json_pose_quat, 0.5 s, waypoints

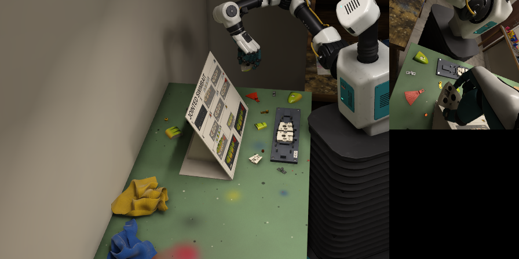R 329 -353 196, 8 -5 -100, -58 81 -9, 30, tips 15 15 124, 15 75 125, 7 45 63, -10 43 56, -22 42 51. Base. Camera 1024 1179 1226, -22 -75 -63, -94 33 -5
{"arm": {"position": [0.329, -0.353, 0.196], "rotation": [0.030, -0.309, 0.950, -0.039], "gripper": 0.030, "thumb": [0.015, 0.015, 0.124], "index": [0.015, 0.075, 0.125], "middle": [0.007, 0.045, 0.063], "ring": [-0.010, 0.043, 0.056], "little": [-0.022, 0.042, 0.051]}, "base": [0.000, 0.000, 0.000]}

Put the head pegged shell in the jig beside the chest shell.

{"arm": {"position": [0.328, -0.352, 0.196], "rotation": [0.030, -0.302, 0.952, -0.034], "gripper": 0.014, "thumb": [0.015, 0.023, 0.123], "index": [0.016, 0.066, 0.124], "ring": [-0.010, 0.042, 0.056], "little": [-0.021, 0.041, 0.051]}, "base": [0.023, 0.061, -0.002]}
